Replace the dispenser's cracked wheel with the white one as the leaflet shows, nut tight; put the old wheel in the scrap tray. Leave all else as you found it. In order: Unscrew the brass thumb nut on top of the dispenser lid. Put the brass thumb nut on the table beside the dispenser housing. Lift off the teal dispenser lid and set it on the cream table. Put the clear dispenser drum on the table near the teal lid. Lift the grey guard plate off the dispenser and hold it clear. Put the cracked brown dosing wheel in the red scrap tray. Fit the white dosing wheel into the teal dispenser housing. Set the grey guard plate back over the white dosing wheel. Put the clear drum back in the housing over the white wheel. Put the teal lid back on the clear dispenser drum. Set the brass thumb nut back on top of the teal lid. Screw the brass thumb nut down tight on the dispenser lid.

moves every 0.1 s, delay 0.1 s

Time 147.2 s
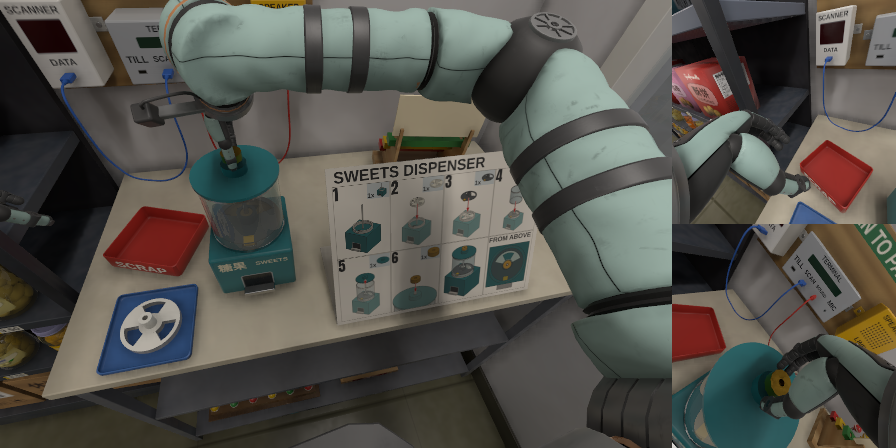C549 R463570347500600500474500597038t512514604i518564605m504565605e544526323 L408570315525582551590500456046t513490605i518432605m503431605e374571234 E481542

R501498500500545500500
R501498499500528500500
hold
R502498499
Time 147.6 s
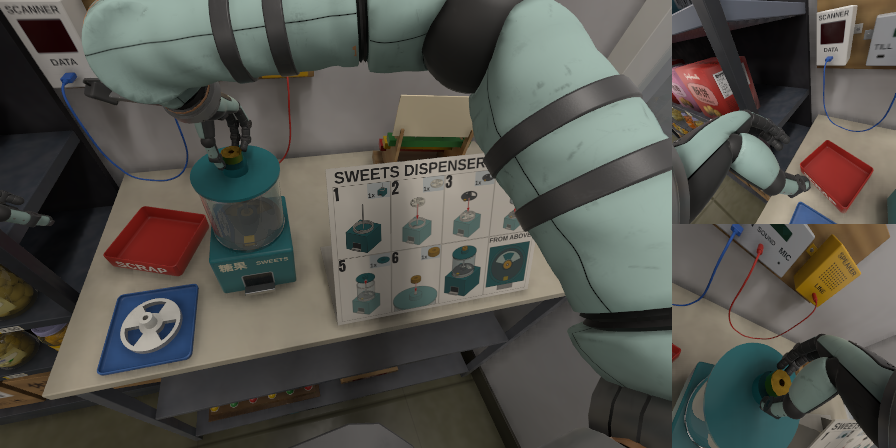C549 R463570347500600500533500594038t512514604i518564605m504565605e530517316 L408571315525582552590500456046t513490605i518432605m503431605e374571234 E481542

R502498499500500500500
hold
Rt500503500i500498500m500497500
R501499499500499500500t500509500i500493500m500492500
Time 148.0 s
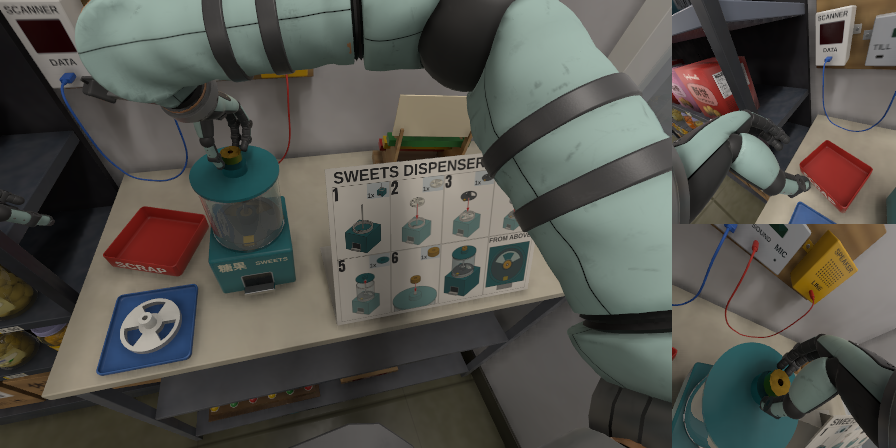C549 R463570347500600500534500594038t512514604i518564605m504565605e529517316 L408570315525582551590500456046t513490605i518432605m503431605e374571234 E481542

R501499499500497500500t500512500i500489500m500488500
R502499499500497500500t500509500m500492500
R502499499500497500500t501502499i499500500m500500499
R501499499500497500500t501508498i499498499m500499498
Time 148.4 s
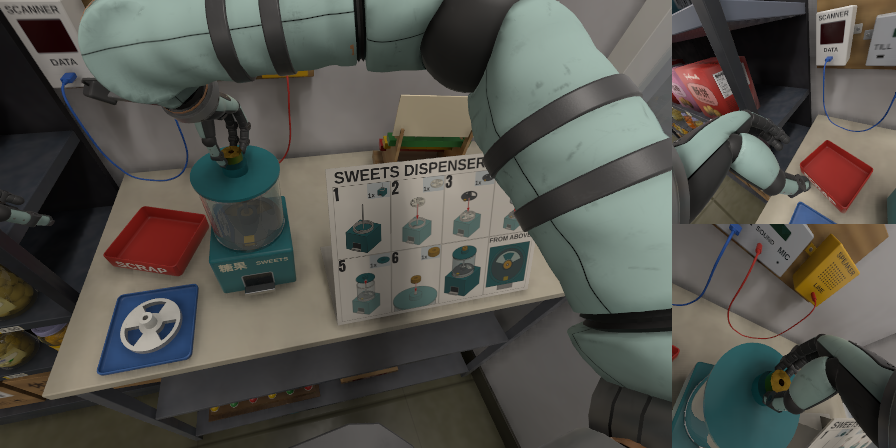C549 R463570347500600501531499595026t513520605i518558605m504558606e530517316 L408570315525582551590500456046t513490605i518432605m503431605e374571234 E481542

R501499498500495500500t501514496i499494498m500497498
R502498499500487500500t500508498i500496499m500498499
R502498499500476501500t500510498i500493499m500494499e521517514
R502499499499465501500
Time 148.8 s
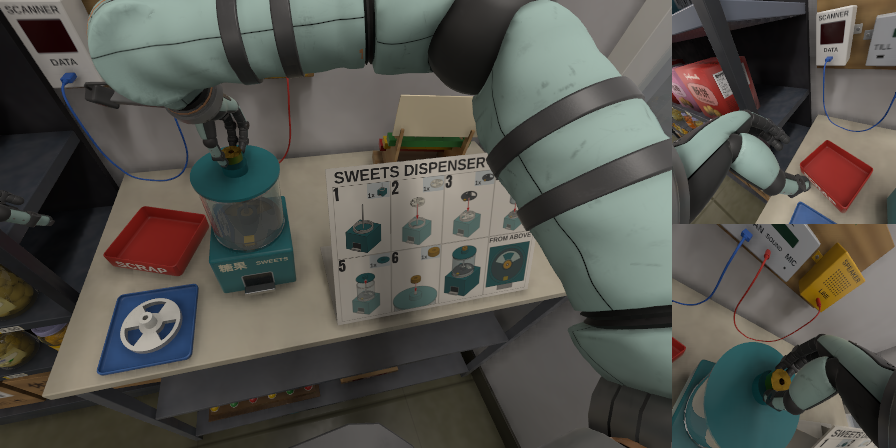C549 R463570347500600500520499598025t513521604i518559605m503560605e533518318 L408570315525582552590500456046t513490605i518432605m503431605e374571234 E481542

R502499499499457500500
R501498499500454500500t500511497i500493498
R501498499500453500500t500513497i500492498
R501499499500453500500t500515496i500491497m501495498
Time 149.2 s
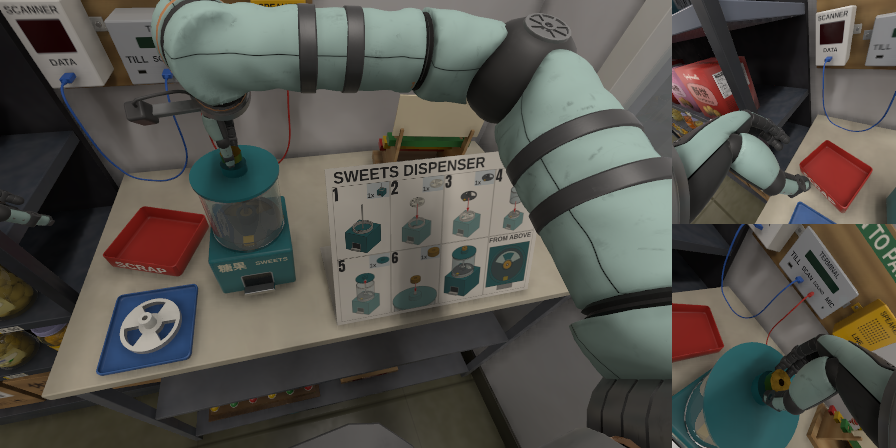C549 R462570347500600500461500592025t513521604i518558605m503558605e547530324 L408570314525582551590500456046t513490605i518432605m503431605e374571234 E481542

R501499499500453501500t500516496m501494498
R501498499500453501500
R501498499500453500500i499492498m500495498
R501498499500453500500
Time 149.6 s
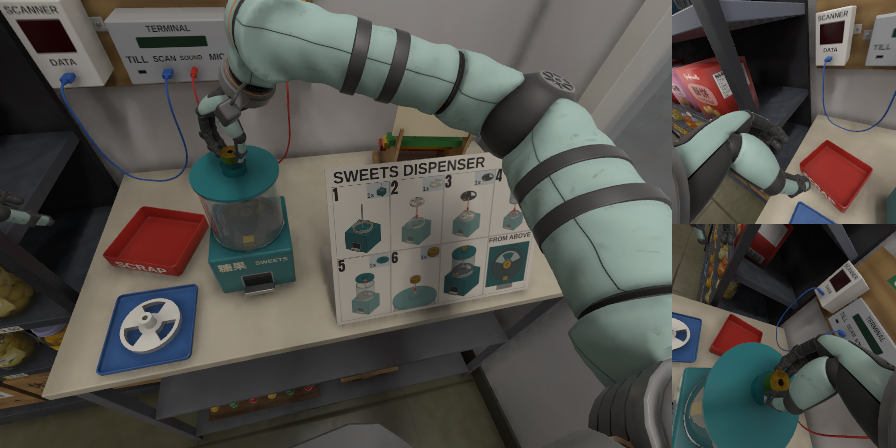C549 R463570346500600500410500544024t513520604i518557605m504558605e555542327 L408570314525582551590500456046t513490605i518432605m503431605e374571234 E481542

R501498499500453500500
R500498499500453500500
R500498499499453500500
R500498499499452500500t498516496
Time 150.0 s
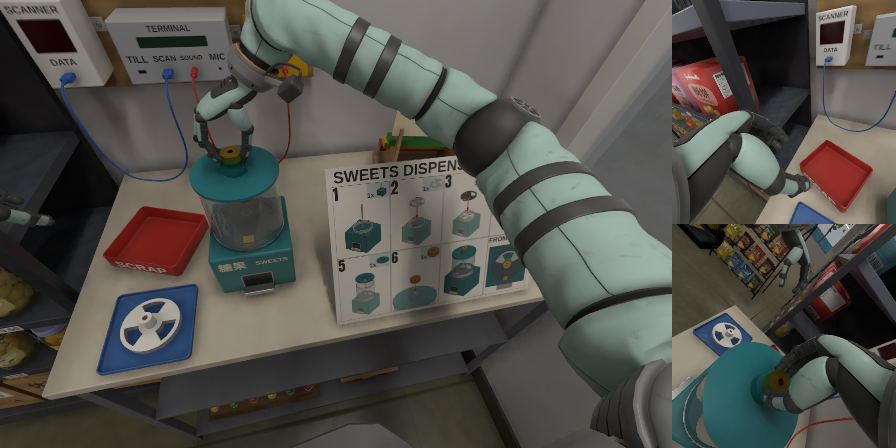C549 R463570347500600501403500475024t514521604i518558605m503558605e548548327 L408570315525582552590500456046t513490605i518432605m503431605e374571234 E481542

R500498499500455500500
R500498498501472500500
hold
Rt497515496i500490498
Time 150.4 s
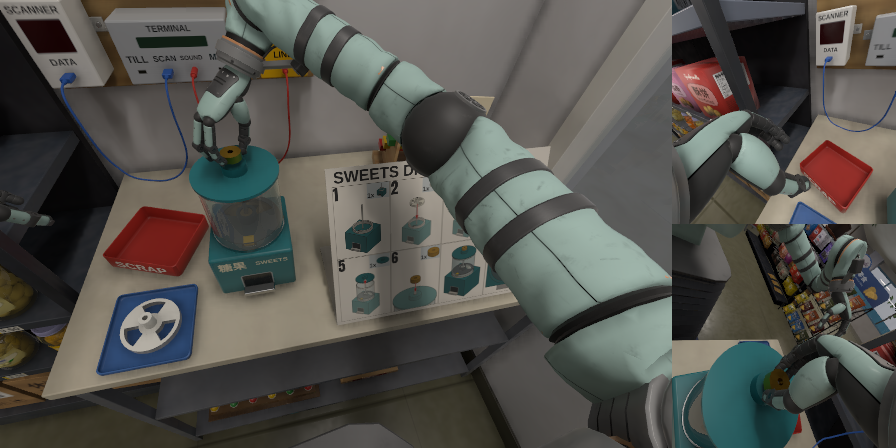C549 R463570347499600500434499425024t514521605i518558605m503558605e532545324 L408570315525582551590500456046t513490605i518432605m503431605e374571234 E481542

hold
Rt498511497i499493498m500497499
R499498498500501499500t500504499i499498499m500499500
R499498498500502499500t501500500i499501500m500501500
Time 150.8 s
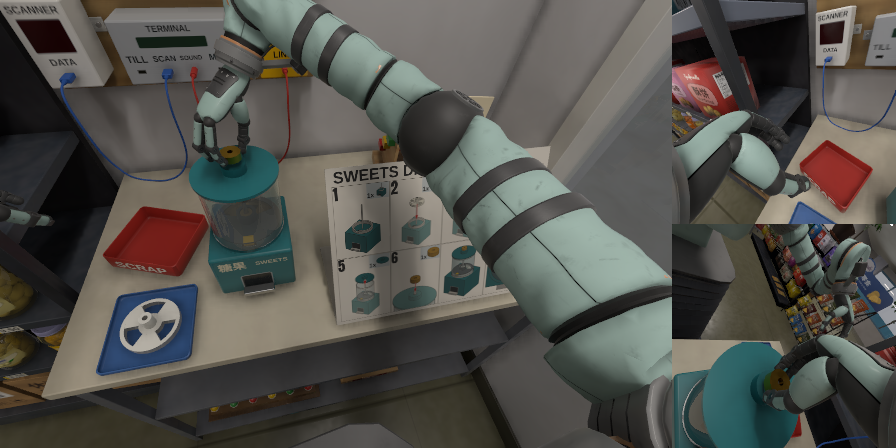C549 R463570347499600500434500424024t513521605i519558605m503558605e532545323 L408570314525582551590500456046t513490605i518432605m503431605e374571234 E481542

R500498498500503499500t501499500i500502500
R500499498500504500500t500499500i500502500m500502500
R501499498500512500500t500498500i500503500m500503500
R502498498500523500500t500495500i500505500m500506500
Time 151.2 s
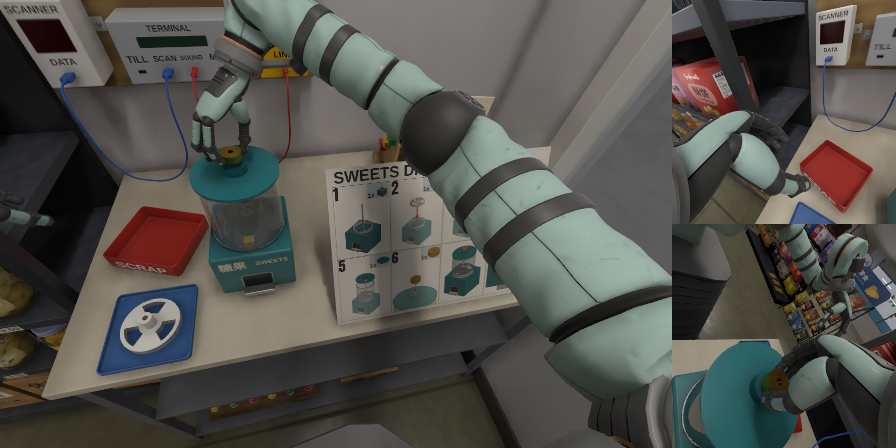C549 R463570347500600500431500427028t514518605i518560605m503559605e533545324 L408570314525582551590500456046t513490605i518432605m503431605e374571233 E481542

R502498498500535500500t499495499i500504500
R502498498500543500500
R501499499500546500500t499499500
R500499499500547501500
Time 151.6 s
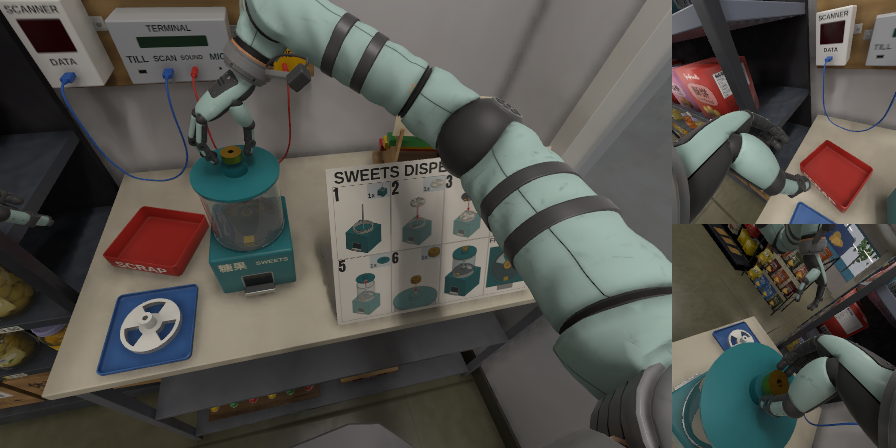C549 R463570346501600501405501469038t513513604i518564605m503564605e547548326 L408570314525582551590500456046t513490605i518432605m503431605e374571233 E481542

R500498499500546501500
R500498499500546501500t500501500
R500499499499547501500
R500498499499548501500e489477497
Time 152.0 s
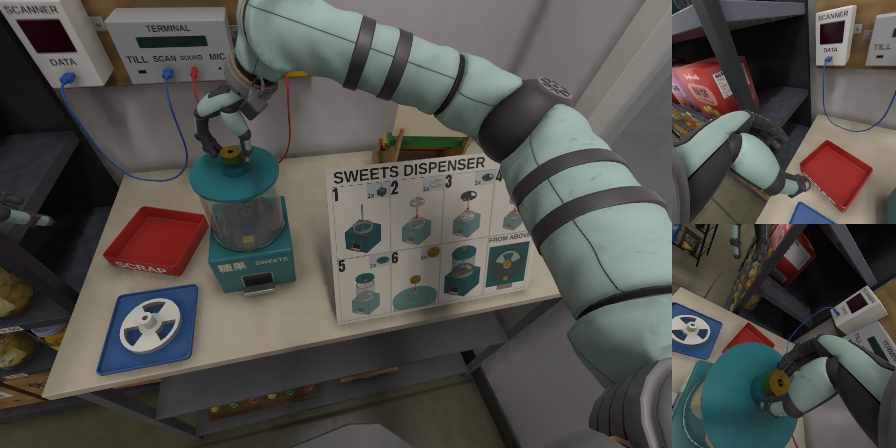C549 R463570346501600501408500538038t513513605i518564605m503565605e555541327 L408570314525582551590500456046t513490605i518432605m503431605e374571234 E481542

R501498499500548500500
R501498499500547500500
R500498499500547500500
R500498500500548500500
